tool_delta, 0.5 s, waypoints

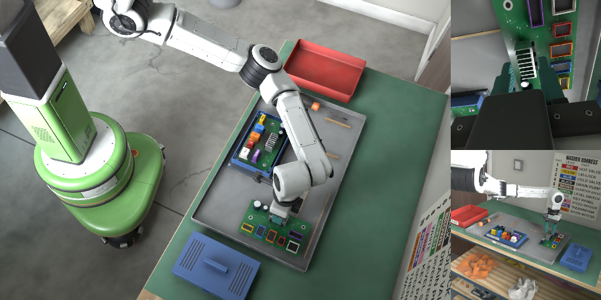R 149 1123 452, 0 100 1, -43 1 -90, 36. Base. Camera 1187, -1 86 51, 100 1 0

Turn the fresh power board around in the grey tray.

R499500519500501500500 B500500500
